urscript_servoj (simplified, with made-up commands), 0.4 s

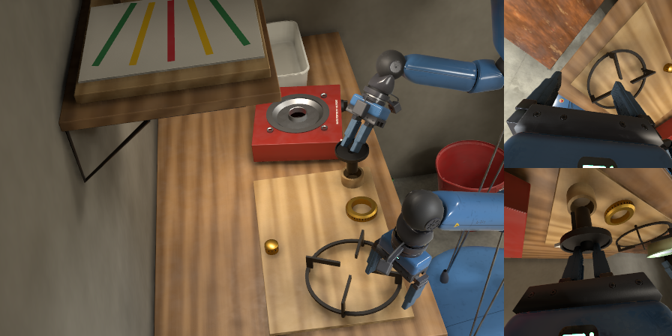R joints 12 -18 126 26 -75 -38, 444 -196 137, 59 30 -75, -46 89 0, 21. L joints 8 12 106 7 -106 -162, 532 256 148, 22 -8 -97, 38 -91 16, 94. Torso joints 695. Base. Camera 921 1078 1291, -12 -74 -66, -96 25 -10
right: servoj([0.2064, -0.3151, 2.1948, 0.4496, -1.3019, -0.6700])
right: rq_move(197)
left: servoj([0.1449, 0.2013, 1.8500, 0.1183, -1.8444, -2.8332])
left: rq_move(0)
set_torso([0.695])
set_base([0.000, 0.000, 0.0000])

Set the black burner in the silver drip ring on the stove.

right: servoj([0.1681, -0.2911, 2.3233, 0.1782, -1.3185, -0.2412])
right: rq_move(255)
set_base([0.000, 0.000, -0.0001])
